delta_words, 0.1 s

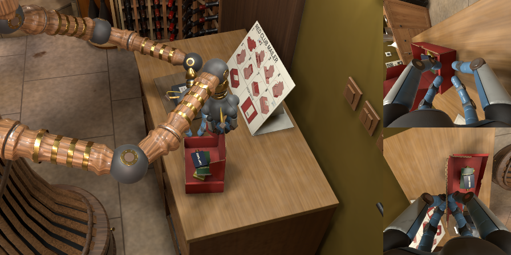R 110 1278 1064, 14 99 0, -73 10 68, 3, tips 0 -10 178, 13 1 177, 1 12 178, -10 0 179. L 6 1463 1199, 3 69 -73, -74 50 45, 40, tips 0 30 179, 31 -2 180, 0 -29 179, -30 0 178. Base. Camera 2329, 0 77 64, 100 0 0

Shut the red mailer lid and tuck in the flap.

R right 1 up 2 tipaway 0 close 3t500521486i472498480m497471480r531500477 L left 1 down 10 near 1 tipaway 2 tipright 1 open 2t500500500i485518493m500499501r500500500 B500500500
